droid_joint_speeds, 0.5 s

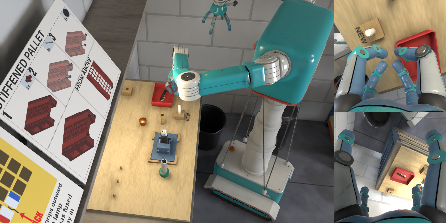R joints 93 34 -62 100 100 -101 -3, 391 -47 360, 0 0 -100, 0 100 0, 126, tips 0 -73 123, 72 0 123, 0 72 123, -72 0 123. L joints 68 56 -76 103 -106 89 108, 449 283 148, 1 21 -98, 69 70 16, 21, tips 0 18 121, 15 0 119, 0 -16 119, -14 0 120. Torso joints 531. Base. Camera -129 1389 1388, 33 -58 -74, -87 -49 0

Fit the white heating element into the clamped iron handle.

[0.00, 0.00, 0.00, 0.00, 0.00, 0.00, 0.00, 0.00, 0.000, 0.000, 0.000, 0.000, 0.000, 0.000, 0.000, 0.000, 0.000, 0.000, 0.000, 0.000, -0.28, 0.44, 0.14, 0.34, 0.11, -0.38, -0.17, 0.72, 0.000, 0.004, 0.002, 0.006, 0.000, 0.002, 0.000, -0.005, 0.003, -0.006, 0.000, 0.002, 0.000, 0.000, 0.000, 0.000]
